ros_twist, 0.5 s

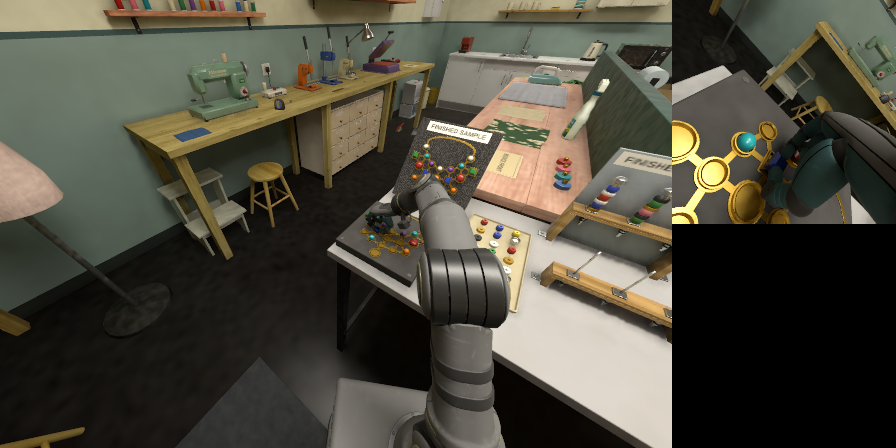R 558 112 38, 0 0 -100, 53 85 0, 7, tips 16 25 91, 15 51 92, 6 38 53. Base. Head 8 42. Camera 39 171 528, 73 10 -68, 14 -99 0

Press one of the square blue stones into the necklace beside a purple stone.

twist: {linear: {x: -0.001, y: 0.000, z: -0.024}, angular: {x: 0.00, y: 0.00, z: 0.00}}
gripper: {position: 0.000}
thumb: {thumb_x: -0.001, thumb_y: 0.003, thumb_z: -0.002}
index: {index_x: 0.000, index_y: 0.000, index_z: 0.000}
middle: {middle_x: 0.000, middle_y: 0.000, middle_z: 0.000}
cmd_vel: {linear: {x: 0.000, y: 0.000}, angular: {z: 0.000}}
head: {pan: 0.00, tilt: 0.00}
